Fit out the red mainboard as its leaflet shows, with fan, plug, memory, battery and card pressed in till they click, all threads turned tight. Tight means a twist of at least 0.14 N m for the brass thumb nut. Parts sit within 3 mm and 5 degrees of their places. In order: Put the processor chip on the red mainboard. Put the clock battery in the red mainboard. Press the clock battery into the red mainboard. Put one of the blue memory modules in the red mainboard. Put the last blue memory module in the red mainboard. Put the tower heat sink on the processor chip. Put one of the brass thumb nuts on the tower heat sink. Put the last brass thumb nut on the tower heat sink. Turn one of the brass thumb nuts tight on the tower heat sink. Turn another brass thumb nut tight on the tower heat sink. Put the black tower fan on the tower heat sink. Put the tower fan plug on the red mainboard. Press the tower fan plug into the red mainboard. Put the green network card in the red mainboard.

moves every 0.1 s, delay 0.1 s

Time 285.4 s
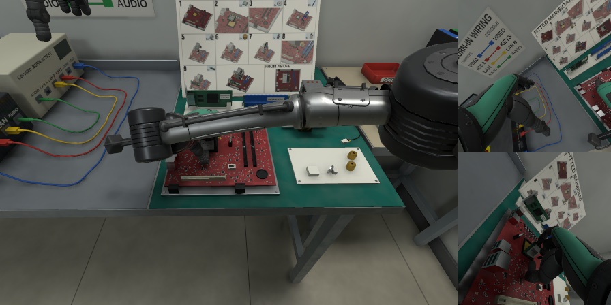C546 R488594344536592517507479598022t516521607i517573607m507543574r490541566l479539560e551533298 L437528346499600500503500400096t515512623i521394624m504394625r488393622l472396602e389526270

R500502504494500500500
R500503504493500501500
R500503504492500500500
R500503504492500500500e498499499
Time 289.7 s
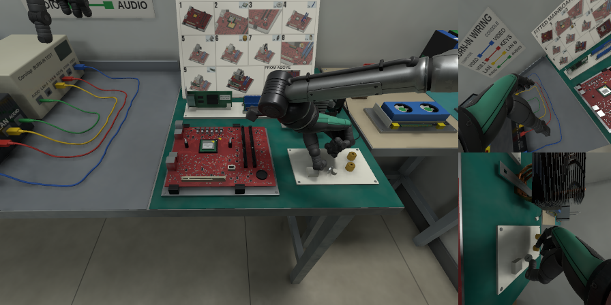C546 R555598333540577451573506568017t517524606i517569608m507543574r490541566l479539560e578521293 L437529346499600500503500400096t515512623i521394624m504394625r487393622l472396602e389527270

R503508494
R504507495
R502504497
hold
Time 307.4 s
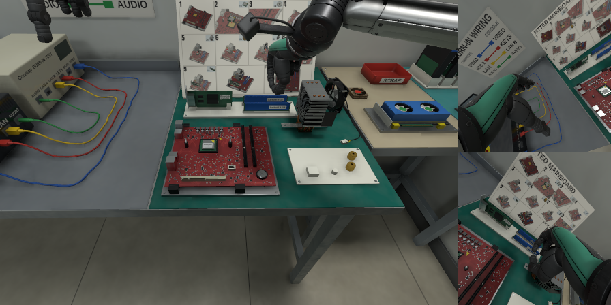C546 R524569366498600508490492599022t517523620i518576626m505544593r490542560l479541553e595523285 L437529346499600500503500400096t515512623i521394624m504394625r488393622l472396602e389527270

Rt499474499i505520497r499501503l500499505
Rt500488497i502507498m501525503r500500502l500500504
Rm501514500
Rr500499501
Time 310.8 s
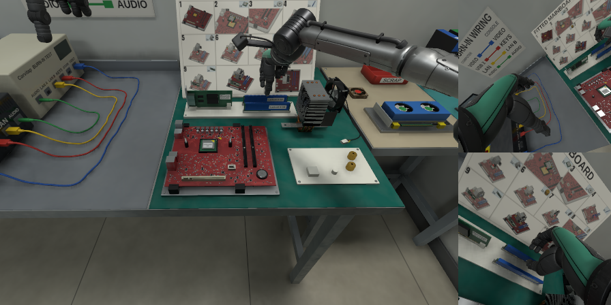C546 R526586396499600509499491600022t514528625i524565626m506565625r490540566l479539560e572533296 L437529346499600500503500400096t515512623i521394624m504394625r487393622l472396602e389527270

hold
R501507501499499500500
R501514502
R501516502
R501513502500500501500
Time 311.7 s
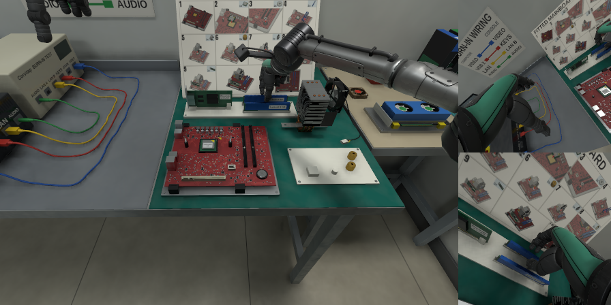C546 R526592397498600507498492600022t514528625i524565626m506565625r490540566l479539560e571537296 L437529346499600500503500400096t515512623i521394624m504394625r488393622l472396602e389527270

Rt501505500i500496500m500497500
Rt501507500i500494500m500495500
Rt500507500i500493500m500495500
Rt500506500i500493500m500494500
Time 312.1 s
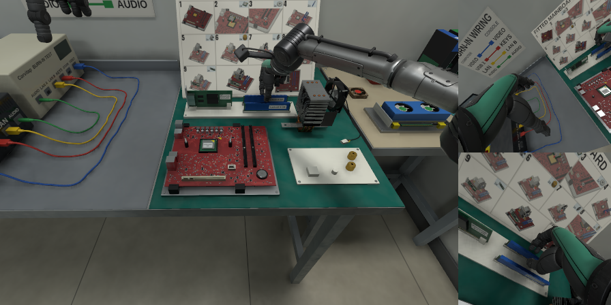C546 R526593397498600507497493600015t515532625i524562626m506563626r490540566l479539560e571537296 L437529346499600500503500400096t515512623i521394624m504394625r488393622l472396602e389527270

Rt500506500i500493500m500495500
Rt500506499i500493499m500494499
Rt500501499i500497499m500494499
Rm500497500
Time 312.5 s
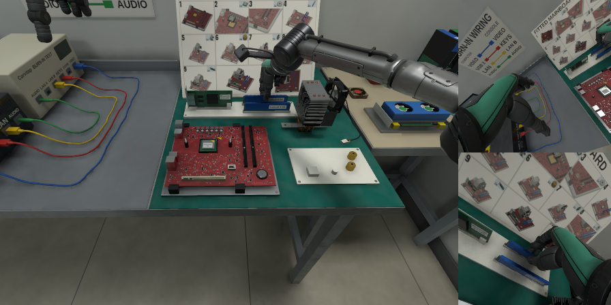C546 R526592397498600507497493600003t515537625i524555627m506556626r490540566l479539560e571537296 L437529346499600500503500400096t515512623i521394624m504394625r487393622l472396602e389527270

Rt502524491i497488496m500492496r500500498l500500499
Rt506544477i494479490m499484490r500500497l500500497
R500499499t509553462i492471484m498477483r500500497
Rt509551463r500500497l501500497
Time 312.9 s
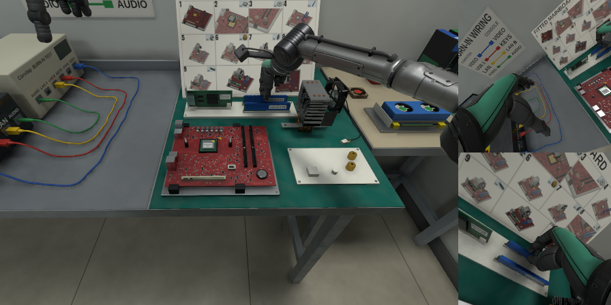C546 R526593397498600507497493600000t515539624i525554626m506554625r490540564l479539558e571537296 L437529346499600500503500400096t515512623i521394624m504394625r488393622l472396602e389527270

Rr500500497
Ri491470483r500500497l501501498
Rt508550464r500500497l500501498
hold
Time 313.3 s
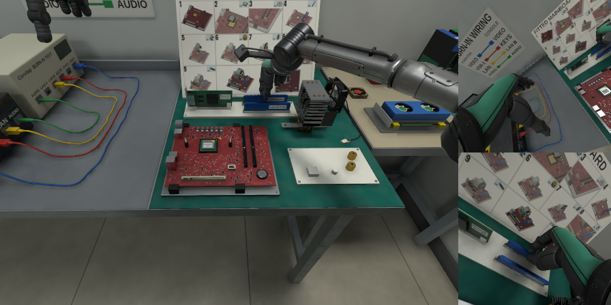C546 R526592397498600507497492600000t515540624i525554626m506554625r490540560l479540555e571537296 L437529346499600500503500400096t515512623i521394624m504394625r488393622l472396602e389527270

R500498500r500501497l500500498
R501489500
R500478499l500501498
R499474495500496500500
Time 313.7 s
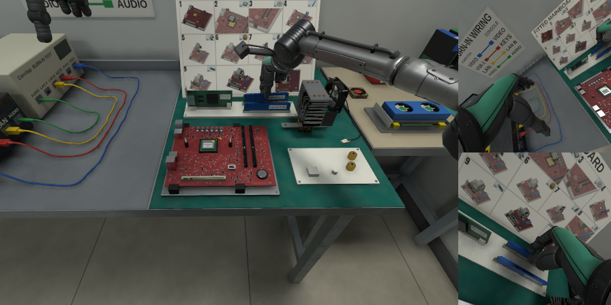C546 R526588397498600508497492600000t515540624i525554626m506555625r491541557l479541552e571535296 L437529346499600500503500400096t515512623i521394624m504394625r488393622l472396602e389526270

R497477489500491500500t509550464m498476483r499501499e514488496
R493486478500481500500e525492492
R489494469500471500500e532500489
R488499464499466500500r500502499l500501499e531506488
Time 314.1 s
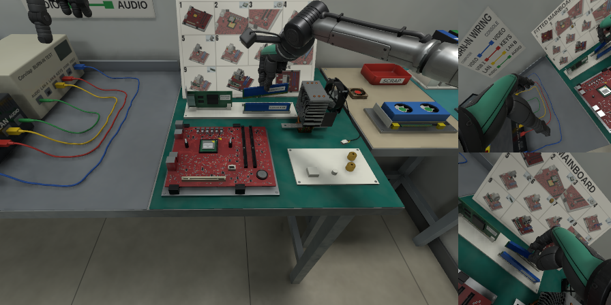C546 R524582390497600508477492597000t515540624i525554626m506555625r490541557l478541552e577532294 L437529346500600500503500400096t515512623i521394624m504394625r488393622l472396602e389527270

R487500463499466500500e525509489
R486499463499466501500e520509490
R486498463500465501500
R486499463500465500500
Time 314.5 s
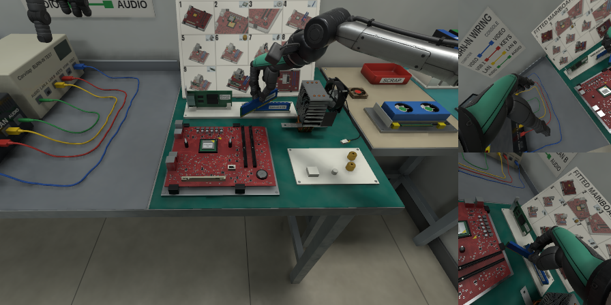C546 R518581375493600506433491574000t515540624i525554626m506555625r490543556l478542551e589534289 L437529346499600500503500400096t515512623i521394624m504394625r488393622l472396602e389526270

R486499463499465500500
R486499463499465500500
R486499463499466501500
R486501465499467501500e495506502
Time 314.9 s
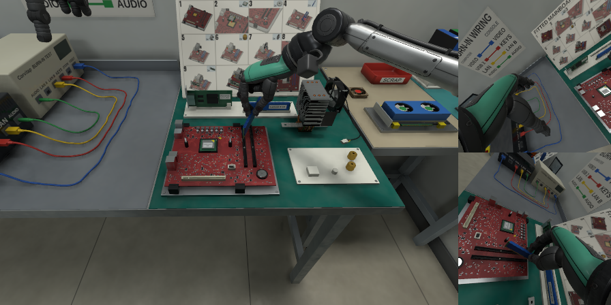C546 R513580359491600503406491532000t515540624i525554626m506555625r490543556l478542551e591539288 L437529346499600500503500400096t515512623i521394624m504394625r488393622l472396602e389526270

R488504468500470500500
R492510480500481500500
R497514492499493500500
R499510499
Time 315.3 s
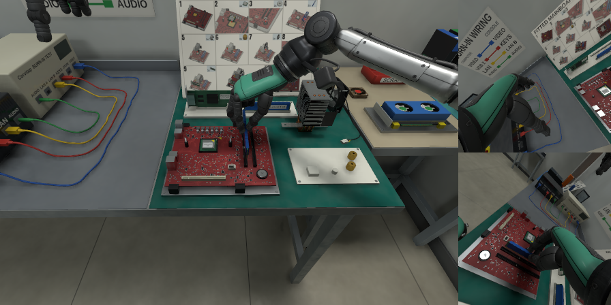C546 R509582348490599500401490498000t515540624i525554626m506555625r490543556l478542551e590542288 L437529346499600500503500400096t515512623i521394624m504394625r487393622l472396602e389526270

R500504500499500500500
hold
hold
R500501501497500499500
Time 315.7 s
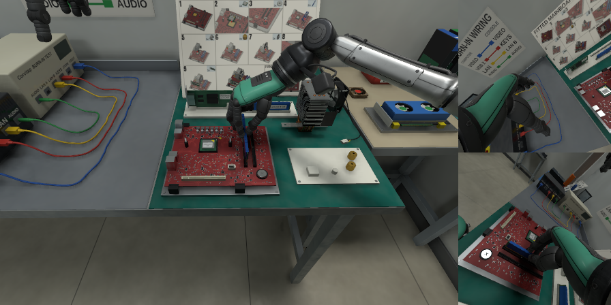C546 R508584348490599499401490498000t515540624i525554626m506555625r490543556l478542551e589543289 L437529346499600500503500400096t515512623i521394624m504394625r488393622l472396602e389526270

R499503501494500499500
R499504501495500499500
R499504500
R500504499
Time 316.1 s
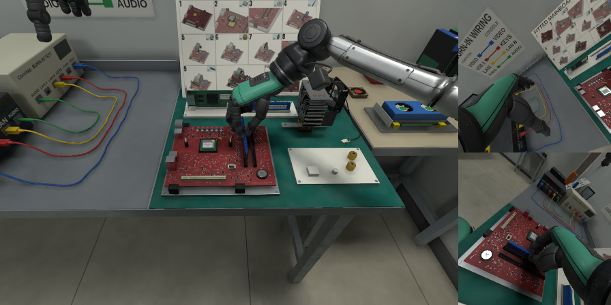C546 R508586348491599493400491499000t515540624i525554626m506555625r490543556l478542551e586544290 L437529346499600500503500400096t515512623i521394624m504394625r487393622l472396602e389526270

R500504499
R501503500
R500502502
R500501502
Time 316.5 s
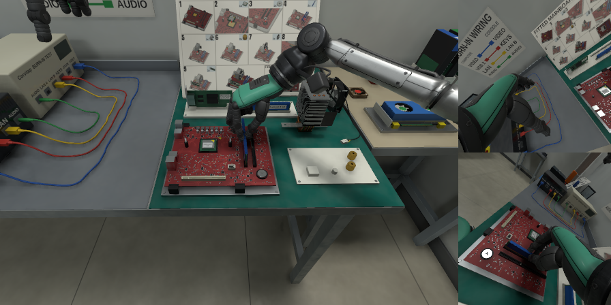C546 R508587349491599493400491499000t515540624i525554626m506554625r490543556l478542551e586544290 L437529346499600500503500400096t515512623i521394624m504394625r488393622l472396602e389527270

R500501502
R500500502
R500500502
hold
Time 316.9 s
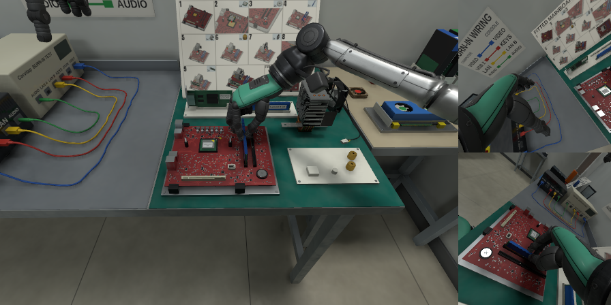C546 R508587349491599493400491499000t515540624i525554626m506554625r490543556l478542551e585544290 L437529346499600500503500400096t515512623i521394624m504394625r488393622l472396602e389527270

R500501500
R500502499
hold
R500502499t509549465i491469482
hold
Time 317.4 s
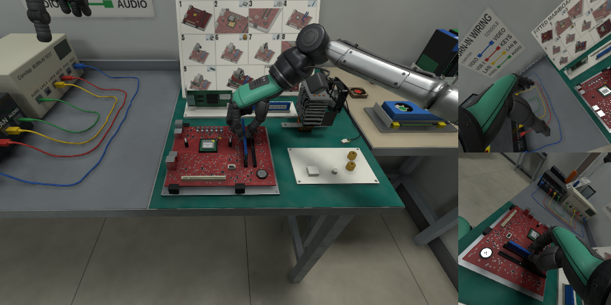C546 R508587349491599493400491499000t515540624i525554626m506554625r490543556l478542551e586545290 L437529346499600500503500400096t515512623i521394624m504394625r488393622l472396602e389527270

hold
R500507499
R501512499
R502518499
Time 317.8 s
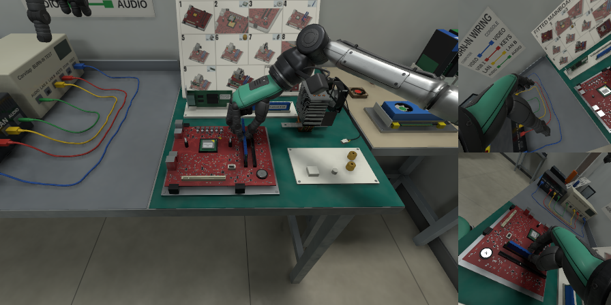C546 R508588349491599494400491499000t515540624i524554626m506554625r490543556l478542551e586545290 L437529346499600500503500400096t515512623i521394624m504394625r488393622l472396602e389527270

R502523500t509550463i492471483m498477484
R502525500
R502525500
R501519500e500503500
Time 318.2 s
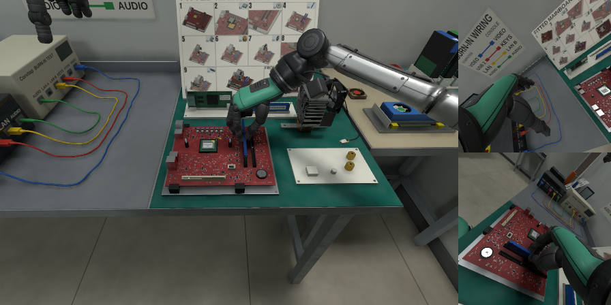C546 R508589350490599495401490499000t515541624i524554626m506555624r490543556l478542551e586546291 L437529346499600500503500400096t515512623i521394624m504394625r488393622l472396602e389527271

R500502503499500500500 L499502504
R499502503500500500500
hold
hold
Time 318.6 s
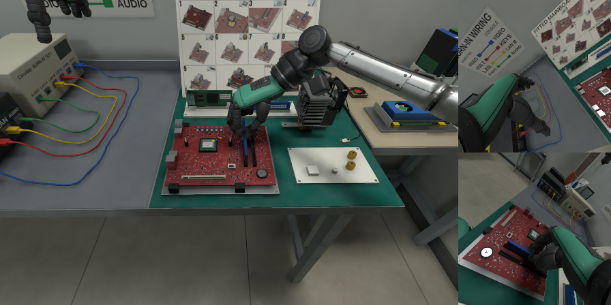C546 R509588349490599494401489499000t516540624i524554626m506555624r490543556l478542551e586545290 L437529346499600500503500400096t515512623i521394624m504394625r487393622l472396602e389527270

hold
R500503502
R500502501
L500501501
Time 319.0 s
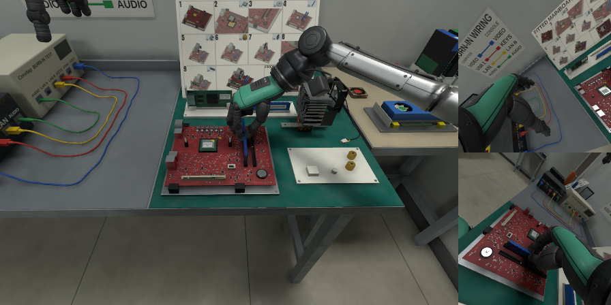C546 R509588349490599494401490499000t516541624i524554626m506555624r490543556l478542551e586545290 L437528346499600500503500400096t515512623i521394624m504394625r487393622l472396602e389527271

R500501501
R499499501499500499500
R498497501498500498500
R498496501
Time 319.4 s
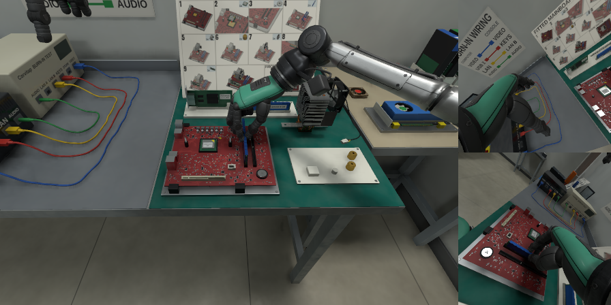C546 R509588349491599493400491499000t516541624i524554626m506555624r490543556l478542551e586545290 L437529346499600500503500400096t515512623i521394624m504394625r488393622l472396602e389527270

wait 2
R498498501t505538478i494479490m498483490
R498500501t501512496i498494498m499495498
Rt500499500i499501500m499500500
R499498501500501500500i499502500m499501500
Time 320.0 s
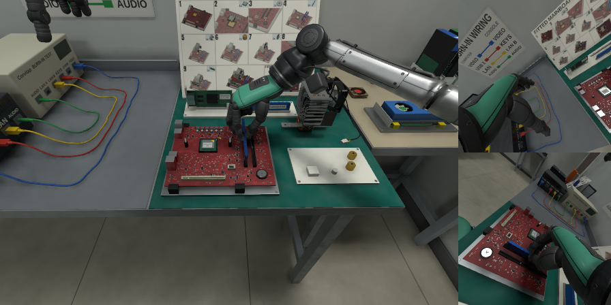C546 R508588349491599493400491499000t516539624i525554626m507555624r490543556l478542551e585545290 L437529346499600500503500400096t515512623i521394624m504394625r487393622l472396602e389527270

R501487504500505500500t500500499i500502500m500502500
R504475508500510500500t500500499i500503500m500503500
R509479516501520500500t500494499i500506500m500506500r500499502l500499501
R513492523501530499500t499489500i500509499m500511500r500498504l500499503
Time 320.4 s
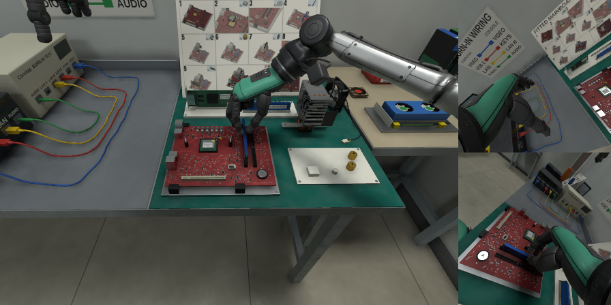C546 R509582351491599493401491506004t516538624i524557626m506557625r490543556l478542551e587542290 L437529346499600500503500400096t515512623i521394624m504394625r488393622l472396602e389527270

R514498527501534499500t499492500m500508500r500497505l500499504
R514498528502534499500m500503501r500499506l501498506e510488495
R514499528502534499500t500499501i499501500e507486496
R514498528502535499500r500500504l500500502
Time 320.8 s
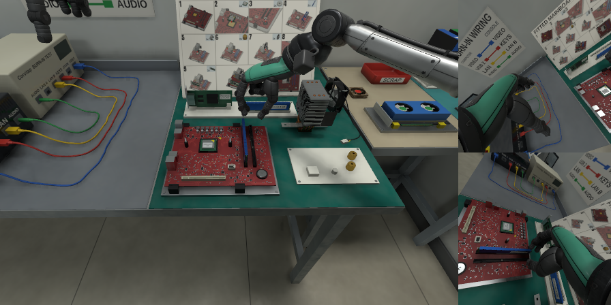C546 R514581362491600498414493550023t515529624i524566625m506567625r490540561l478540555e591539287 L437529346499600500503500400096t515512623i521394624m504394625r488393622l472396602e389527270

R514498527502535499500m500499500l500500502
R514499527502534499500r500500502
R513499528502534499500
R513499528502534499500e483489509
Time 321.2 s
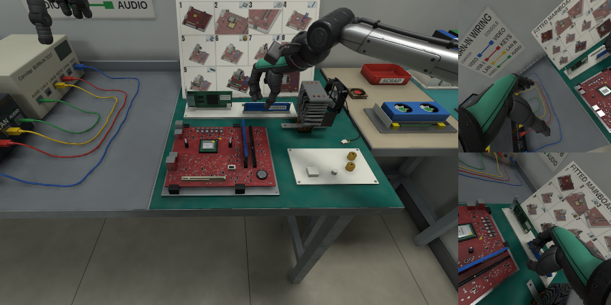C546 R521580376493600504455493589023t515528625i523566625m506565625r490540566l478540559e590533289 L437529346499600500503500400096t515512623i521394624m504394625r488393622l472396602e389527270

R512502526501533498500
R511507523501528498500
R506513514501517499500
R502516506
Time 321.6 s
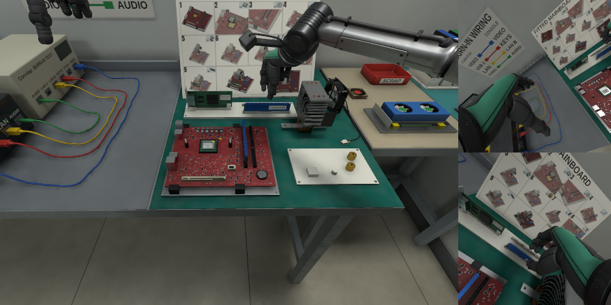C546 R526582385497600506493493600023t515528625i523566625m506565625r490541566l478540559e583531292 L437529346499600500503500400096t515512623i521394624m504394625r487393622l472396602e389527270

R501511501
hold
hold
hold
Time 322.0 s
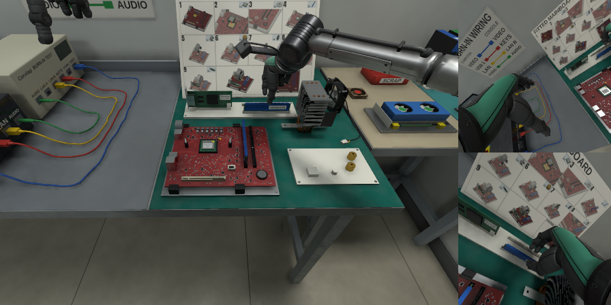C546 R526586387498600507499493600022t515528625i523566625m506565625r490541566l478540559e581533293 L437529346499600500503500400096t515512623i521394624m504394625r488393622l472396602e389527270

R499506500
R499513501
R499515501501500499500
R500512500
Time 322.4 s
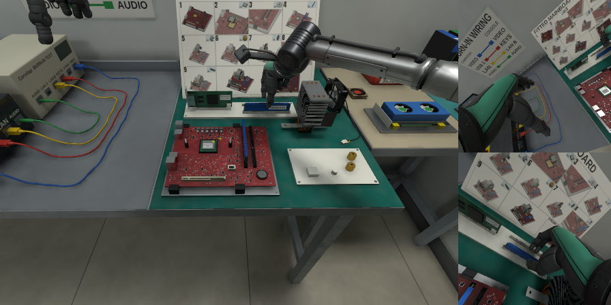C546 R526590387498600507498493600022t515528625i523566625m506565625r490541566l478540559e581535293 L437529346499600500503500400096t515512623i521394624m504394625r487393622l472396602e389527270

R500507500
R500502500
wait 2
Rt500506500i500495500m500495500
hold
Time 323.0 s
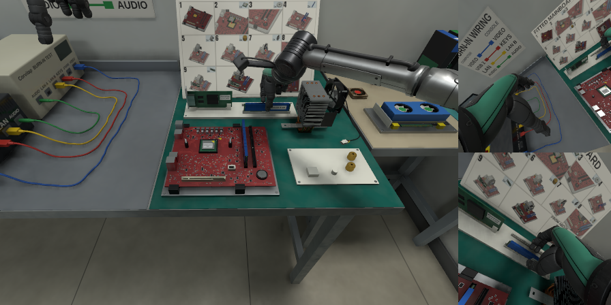C546 R526593387499600508498492600022t515528625i523565625m506565625r490541566l478540559e580536293 L437529346499600500503500400096t515512623i521394624m504394625r488393622l472396602e389527270

Rt500506500i500495500m500494500
Rt500506500i500495500m500494500
Rt500506500i500495500m500494500
Rt500506500i500494500m500494500
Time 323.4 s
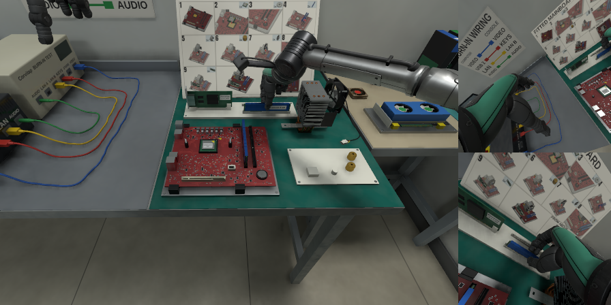C546 R526593387499600508498492600009t515535625i523560626m506558626r490541566l478540559e580536293 L437529346499600500503500400096t515512623i521394624m504394625r488393622l472396602e389527270

Rt500501500i500494500m500499500
Rt500503499i500497500m500498499
Rt502525490i498490495m499489494r500500499l501500499
Rt506543476i496482490m498480488r500500497l501500498
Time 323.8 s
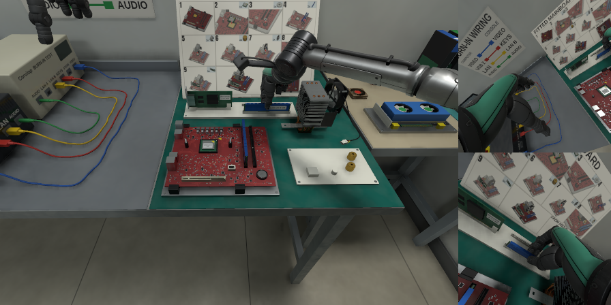C546 R526592387499600508498492600004t515536626i524555626m506555626r490541566l478540559e580536293 L437529346499600500503500400096t515512623i521394624m504394625r487393622l472396602e389527270

Rt509553462i494474485m498474483l501500497
Rt509551463m498474482r500500497
Ri496473485r500500497l500500498
Rr500500497l500500498
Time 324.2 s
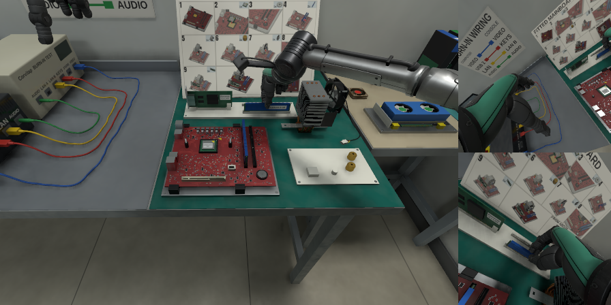C546 R526593387499600508498492600000t515541624i523555625m506555626r490540562l479540556e580536293 L437529346499600500503500400096t515512623i521394624m504394625r488393622l472396602e389527270

Rr500500497l500500498
hold
Rr500501497l500501498
hold
R500494500
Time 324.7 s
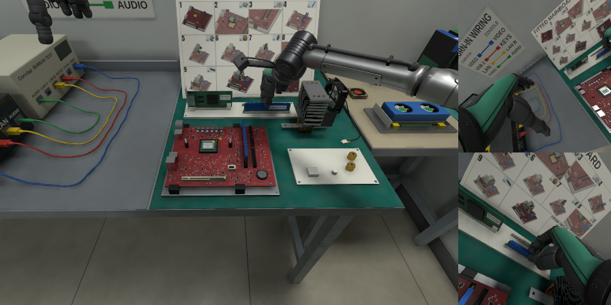C546 R526593387499600508499492600000t515541624i524555625m506555626r490541558l479540553e580536293 L437529346499600500503500400096t515512623i521394624m504394625r487393622l472396602e389527270

R500483500r499501499l500501498e501490500
R500475500e501487500
R500473499e501488499
R500474498500499500500r500501499e502489498
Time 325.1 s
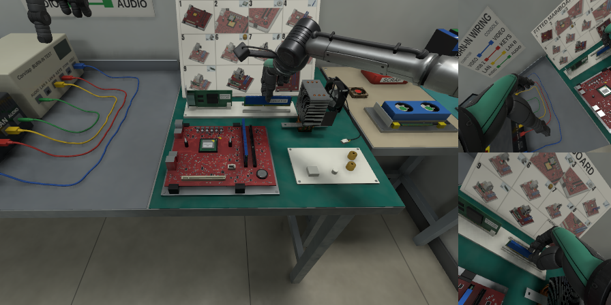C546 R526586387499600508499492600000t515541624i524555625m506555626r490542557l478541551e580533293 L437529346499600500503500400096t515512623i521394624m504394625r488393622l472396602e389527270

R499475496500497500500
R497480491500490500500
R494486483499480500500
R493492477499473500500
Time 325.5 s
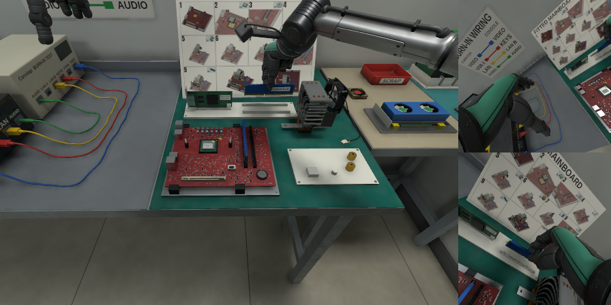C546 R525577386498600508492492599000t515541624i524555625m506555626r490542556l478542551e583529292 L437529346499600500503500400096t515512623i521394624m504394625r488393622l472396602e389527270

R492497473499469500500
R491499472499467500500
R491500472499467500500e515507491
R491500472499467501500e511507494
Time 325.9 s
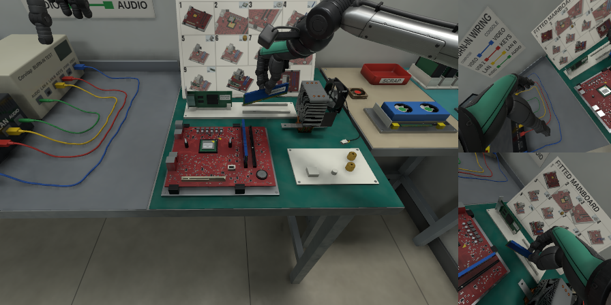C546 R522574375495600506450492587000t515541624i524555625m506555626r490543556l478542551e591532288 L437529346499600500503500400096t515512623i521394624m504394625r488393622l472396602e389527270

R491501472499466501500e507509496
R490501472499466500500
R491500472499467500500
R490500471499467500500
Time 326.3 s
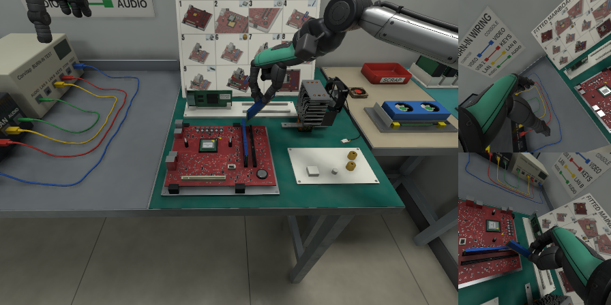C546 R518574363493600504416492553000t515541624i524555625m506555626r490543556l478542551e594534286 L437529346499600500503500400096t515512623i521394624m504394625r488393622l472396602e389527270

R490500471499467500500
R491507475499471500500
R494520482499478500500
R497527489499487500500e496510502
